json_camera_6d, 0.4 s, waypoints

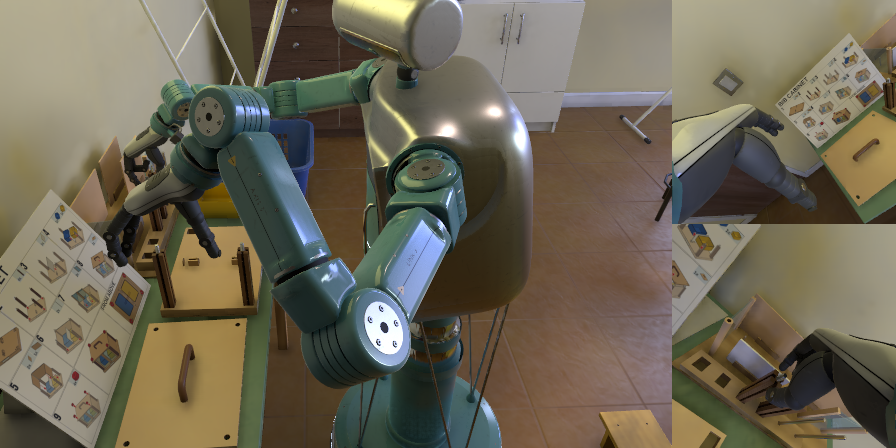R -447 -102 1350, 0 82 57, -100 2 -3, 19, tips 15 23 124, 15 71 126, 6 43 74. L -221 36 752, 1 82 57, 100 -2 3, 96, tips 15 12 123, 21 -106 124, 4 -106 125. Base. Camera 1597, -1 -82 -57
{"right": {"position": [-0.447, -0.102, 1.350], "rotation": [0.040, 0.570, -0.820, -0.999, 0.024, -0.032], "gripper": 0.019, "thumb": [0.015, 0.023, 0.124], "index": [0.015, 0.071, 0.126], "middle": [0.006, 0.043, 0.074]}, "left": {"position": [-0.221, 0.036, 0.752], "rotation": [-0.034, -0.572, 0.820, 0.999, -0.024, 0.025], "gripper": 0.096, "thumb": [0.015, 0.012, 0.123], "index": [0.021, -0.106, 0.124], "middle": [0.004, -0.106, 0.125]}, "base": [0.000, 0.000, 0.000]}

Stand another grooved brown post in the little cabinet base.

{"right": {"position": [-0.447, -0.093, 1.356], "rotation": [0.040, 0.578, -0.815, -0.999, 0.024, -0.032], "gripper": 0.007, "thumb": [0.015, 0.031, 0.124], "index": [0.015, 0.060, 0.126], "middle": [0.006, 0.043, 0.074]}, "left": {"position": [-0.221, 0.036, 0.752], "rotation": [-0.034, -0.572, 0.820, 0.999, -0.024, 0.025], "gripper": 0.096, "thumb": [0.015, 0.012, 0.123], "index": [0.021, -0.106, 0.124], "middle": [0.004, -0.106, 0.125]}, "base": [0.000, 0.000, 0.000]}
